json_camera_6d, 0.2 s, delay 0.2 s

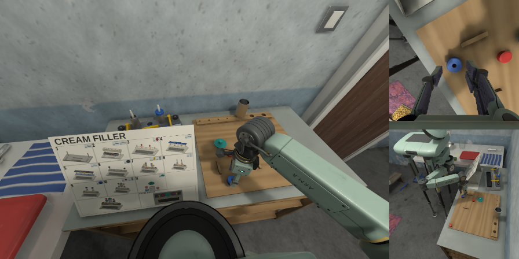R 152 178 516, 0 69 73, 29 -69 66, 52. Base. Head -7 47. Camera 1342, 0 -68 -73
{"arm": {"position": [0.152, 0.178, 0.516], "rotation": [-0.956, -0.212, 0.204, 0.295, -0.694, 0.657], "gripper": 0.052}, "base": [0.000, 0.000, 0.000], "head": [-0.126, 0.820]}

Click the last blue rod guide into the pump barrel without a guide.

{"arm": {"position": [0.152, 0.198, 0.538], "rotation": [-0.956, -0.213, 0.204, 0.295, -0.695, 0.656], "gripper": 0.052}, "base": [0.000, 0.000, 0.000], "head": [-0.124, 0.820]}
